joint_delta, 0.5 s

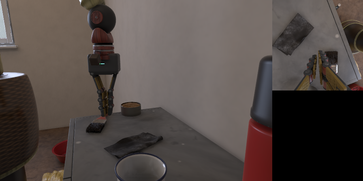R joints 73 28 13 114 0 25 -96, 171 -478 89, 0 0 -100, -38 92 0, 4. Torso joints 256. Camera -285 -832 272, 86 46 -21, 47 -88 -3

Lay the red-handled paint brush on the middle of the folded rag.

R365455523557509465621552
